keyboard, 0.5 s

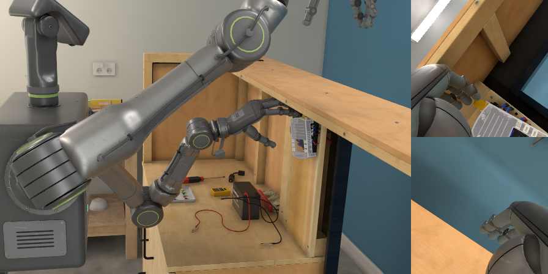R 301 30 1209, 0 100 0, 98 0 19, 114, tips 18 -13 147, 25 124 148, 5 125 149, -15 125 145, -33 123 122. L 238 353 1472, 89 34 30, -41 87 25, 105, tips 18 6 148, 25 -116 149, 5 -118 149, -15 -118 145, -33 -118 125. Camera 759, 1 25 97, 100 -3 0

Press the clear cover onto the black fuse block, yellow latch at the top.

L> d1 f10 s2 i20 e2 j1 x2 thumb 0 1 -1 middle 0 2 0
